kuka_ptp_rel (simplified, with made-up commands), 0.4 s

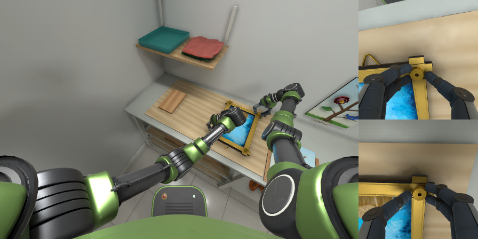R joints 38 53 42 38 -101 83, 637 -577 854, -1 -3 -100, -43 -90 3, 23, tips 0 -20 146, 12 20 146, -12 20 147. L joints -54 39 69 -40 -109 -94, 483 -222 855, -3 -2 -100, 71 71 -3, 23, tips 0 20 145, 12 -20 146, -12 -19 147. Torso joints 543. Base. Head 0 55. Camera 107 -4 1538, 57 0 -82, 0 -100 0

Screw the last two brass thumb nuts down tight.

R: PTP_REL {A1 -0.38, A2 -9.07, A3 17.08, A4 -3.59, A5 15.24, A6 33.48}
R: GRIP(3.1)
R: SET_thumb({thumb_x 0.0, thumb_y 10.4, thumb_z -3.8})
R: SET_index({index_x 0.0, index_y -5.9, index_z -1.9})
R: SET_middle({middle_x 0.0, middle_y -8.1, middle_z -2.8})
L: PTP_REL {A1 0.62, A2 -6.00, A3 10.55, A4 7.05, A5 17.12, A6 -30.48}
L: GRIP(3.1)
L: SET_thumb({thumb_x 0.0, thumb_y -7.7, thumb_z -3.1})
L: SET_index({index_x 0.0, index_y 5.7, index_z -1.9})
L: SET_middle({middle_x 0.0, middle_y 5.3, middle_z -2.1})
